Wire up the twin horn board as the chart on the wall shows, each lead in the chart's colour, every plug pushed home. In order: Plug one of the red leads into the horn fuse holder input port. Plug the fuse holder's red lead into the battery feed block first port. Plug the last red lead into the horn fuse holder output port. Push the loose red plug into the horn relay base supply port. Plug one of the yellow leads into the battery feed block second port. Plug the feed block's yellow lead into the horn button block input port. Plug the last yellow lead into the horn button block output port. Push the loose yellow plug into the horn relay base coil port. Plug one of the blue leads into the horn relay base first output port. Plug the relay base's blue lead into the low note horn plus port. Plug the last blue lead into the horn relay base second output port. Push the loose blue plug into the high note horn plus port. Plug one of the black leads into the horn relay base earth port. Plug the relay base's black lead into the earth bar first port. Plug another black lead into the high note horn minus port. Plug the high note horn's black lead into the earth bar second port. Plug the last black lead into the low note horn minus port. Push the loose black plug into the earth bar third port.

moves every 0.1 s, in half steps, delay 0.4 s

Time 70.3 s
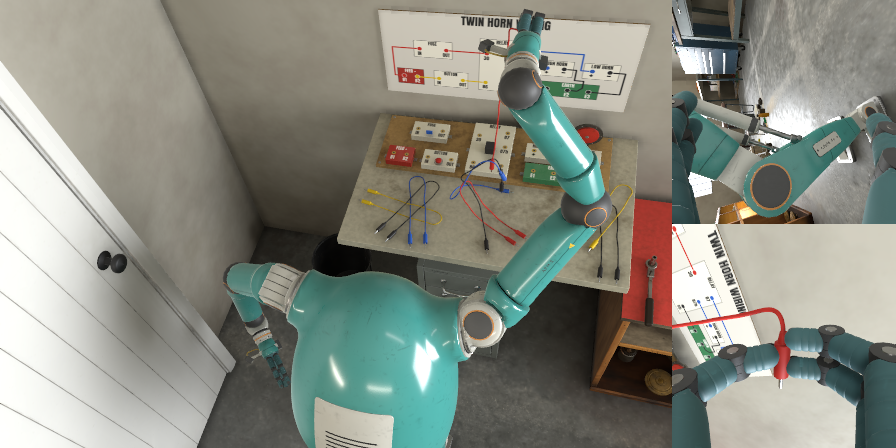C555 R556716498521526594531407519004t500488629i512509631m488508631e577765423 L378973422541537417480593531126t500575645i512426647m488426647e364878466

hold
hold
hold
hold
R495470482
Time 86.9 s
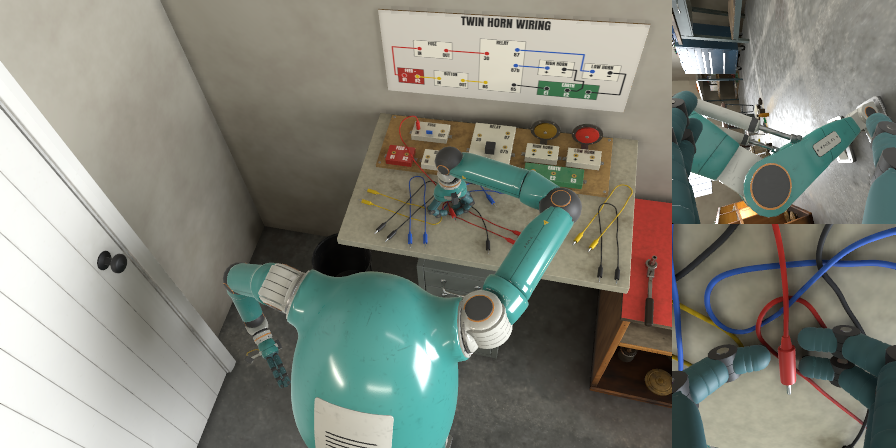C555 R518872501500600500598500522019t500482628i512518631m488518631e578811455 L378973422541537417480593531126t500575645i512426647m488426647e364878466

Ri500495500m500495500
Ri500495500m500495500
Ri500495500m500495500
Ri500495500m500495500
Ri500495500m500500499
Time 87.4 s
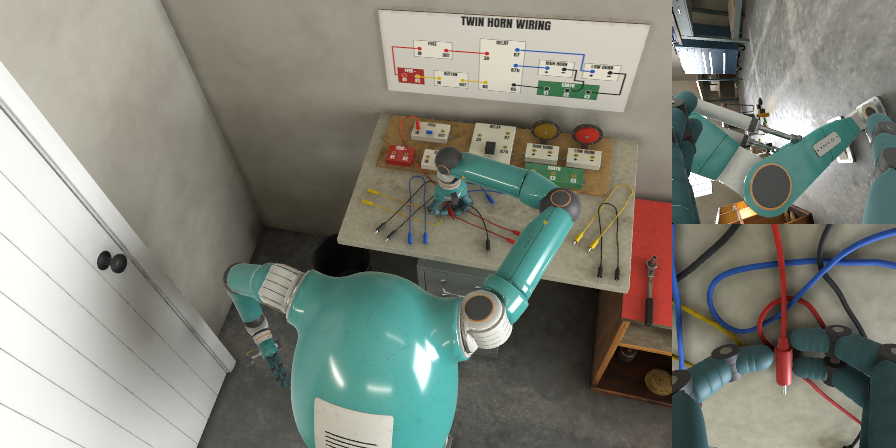C555 R518872501500600500598500522011t500483628i512511631m488511631e578811455 L378973422541537417480593531126t500575645i512426647m488426647e364878466

Rt500502501i500499499m500499499
Rt500505500i500498498m500497498
hold
hold
Ri500497498m500496498
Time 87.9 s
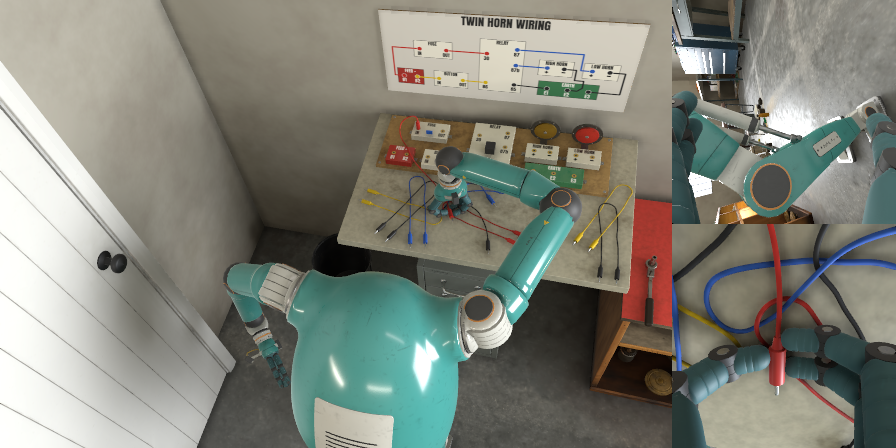C555 R518872501500600500598500522007t500482628i512506631m488508631e578811454 L378973422541537417480593531126t500575645i512426647m488426647e364878466

Rt500504499
hold
hold
R503498499
R503488499
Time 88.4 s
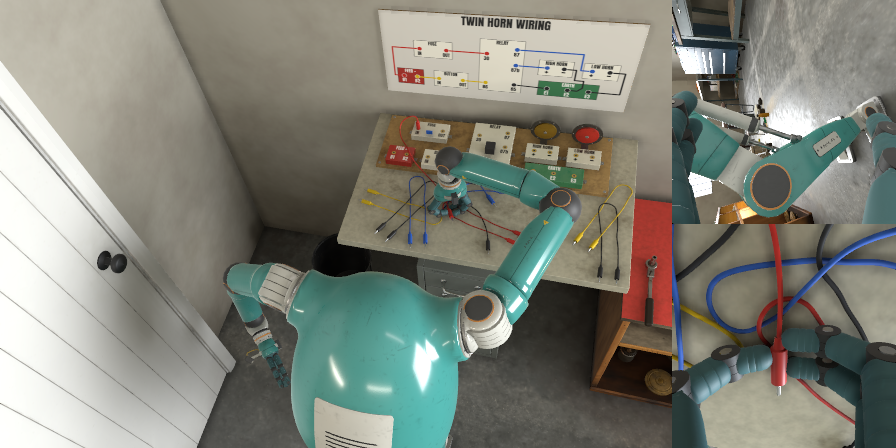C555 R518872501500600500598500522006t500484628i512506630m488508631e578811455 L378973422541537417480593531126t500575645i512426647m488426647e364878466

R502476501
R499470502
R499480502
R500494500
hold
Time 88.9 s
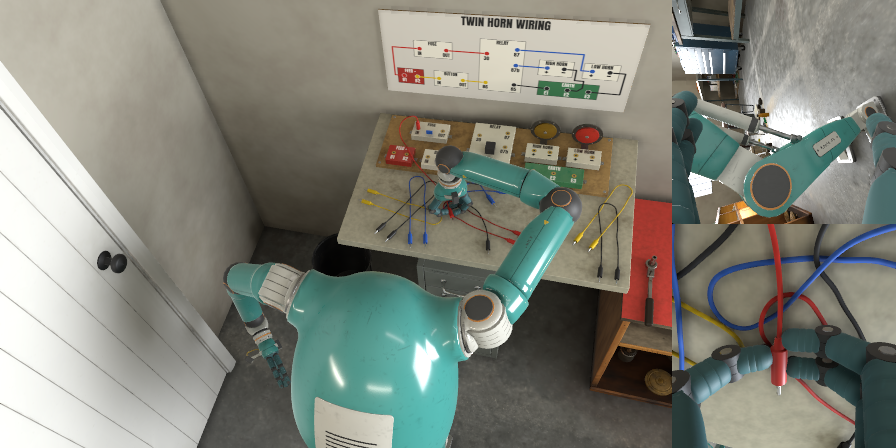C555 R518869501500600500598500522006t500484628i512507630m488508631e578810454 L378973422541537417480593531126t500575645i512426647m488426647e364878466

hold
hold
R495504481
R492508459
R489510449
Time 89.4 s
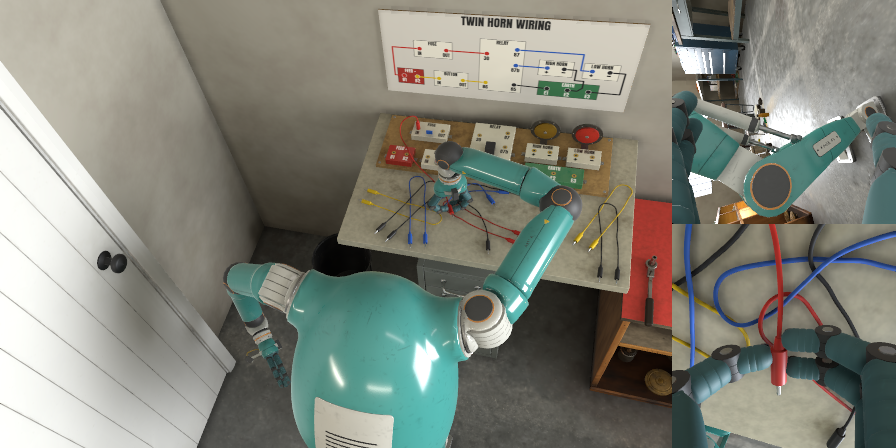C555 R518867501500600500598500522006t500484629i512506630m488508631e577809454 L378973422541537417480593531126t500575645i512426647m488426647e364878466

R490512454e511498490
R493518471e504500495
R498522490e503506499
R500518500
R500508500
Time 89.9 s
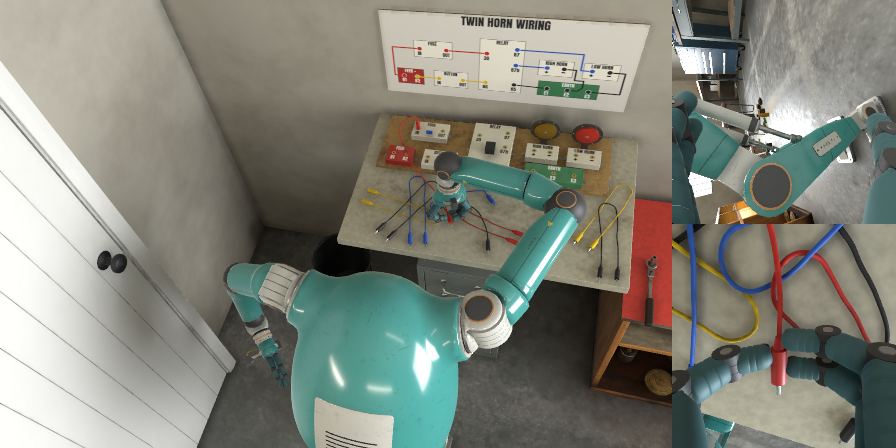C555 R516869492500600500598500522006t500484629i512506630m488508631e580809452 L378973421541537417480593531126t500575645i512426647m488426647e364878466

hold
hold
Rt500504499m500496499
Rt500501500i500502500m500502500
Rt500494501i500513501m500512501
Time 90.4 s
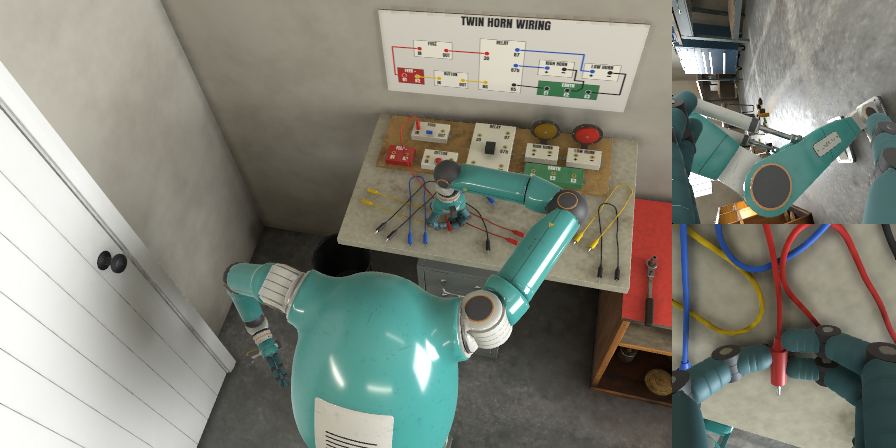C555 R516872490500600500598500522006t500484629i512506630m488507630e581810452 L378973422541537417480593531126t500575645i512426647m488426647e364878466

Rt500489501i500518501m500518501
Rt500488501i500517500m500517500
Rt500489501i500515500m500515500
Rt500492502i500512500m500511500
Rt500494502m500508500
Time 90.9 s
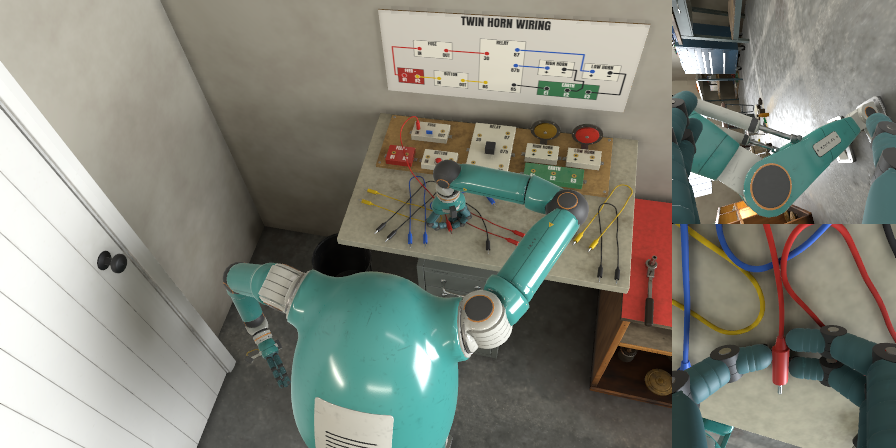C555 R516872490500600500598500522019t500480629i512516630m488516630e580810452 L378973422541537417480593531126t500575645i512426647m488426647e364878466

Rt500493504i500499500m500499500
Rt500501500i500489499m500490499
Rt500503499m500489499
Ri500492499m500492499
Rt500502500i500504501m500503501
